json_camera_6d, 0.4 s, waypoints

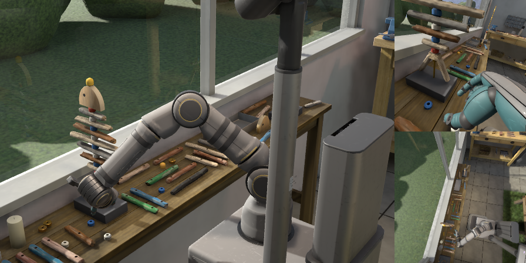R -276 219 1553, -41 63 66, 62 -33 71, 25, tips 13 14 104, 13 65 105, 6 36 62. Base. Camera 957, 0 -91 -42
{"arm": {"position": [-0.276, 0.219, 1.553], "rotation": [-0.667, -0.700, 0.256, 0.623, -0.335, 0.707], "gripper": 0.025, "thumb": [0.013, 0.014, 0.104], "index": [0.013, 0.065, 0.105], "middle": [0.006, 0.036, 0.062]}, "base": [0.000, 0.000, 0.000]}

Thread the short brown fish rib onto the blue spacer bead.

{"arm": {"position": [-0.328, 0.279, 1.565], "rotation": [-0.621, -0.727, 0.293, 0.678, -0.310, 0.667], "gripper": 0.025, "thumb": [0.013, 0.013, 0.104], "index": [0.013, 0.066, 0.105], "middle": [0.006, 0.036, 0.062]}, "base": [0.000, 0.000, 0.000]}
